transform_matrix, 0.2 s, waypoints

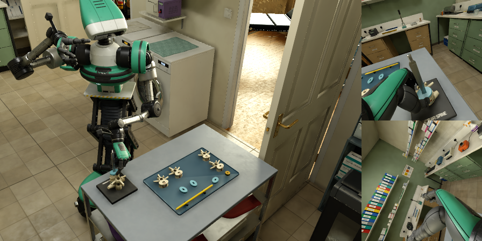R 512 45 700, 27 96 10, 94 -24 -24, 96, tips 15 -12 123, 21 106 124, 4 106 125, -13 107 122, -28 104 102. L 570 154 113, 30 -27 -92, -68 -73 -1, 16, tips 17 -25 124, 15 -68 125, 7 -45 63, -10 -43 56, -22 -42 51. Base. Camera 1693 485 1190, -83 -2 -56, -5 100 5
right matrix: 0.209 0.939 0.272 0.512 -0.158 -0.242 0.957 0.045 0.965 -0.243 0.098 0.700; gripper: 0.096; thumb: 0.015 -0.012 0.123; index: 0.021 0.106 0.124; middle: 0.004 0.106 0.125; ring: -0.013 0.107 0.122; little: -0.028 0.104 0.102
left matrix: 0.667 -0.683 0.298 0.570 -0.628 -0.730 -0.268 0.154 0.401 -0.008 -0.916 0.113; gripper: 0.016; thumb: 0.017 -0.025 0.124; index: 0.015 -0.068 0.125; middle: 0.007 -0.045 0.063; ring: -0.010 -0.043 0.056; little: -0.022 -0.042 0.051
base: 0.000 0.000 0.000

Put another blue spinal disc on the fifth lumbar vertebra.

right matrix: 0.211 0.938 0.274 0.511 -0.158 -0.244 0.957 0.045 0.965 -0.245 0.097 0.701
left matrix: 0.667 -0.683 0.298 0.569 -0.628 -0.731 -0.268 0.154 0.401 -0.009 -0.916 0.100; gripper: 0.002; thumb: 0.017 -0.042 0.120; index: 0.018 -0.050 0.120; little: -0.021 -0.041 0.052
base: 0.000 0.000 -0.001
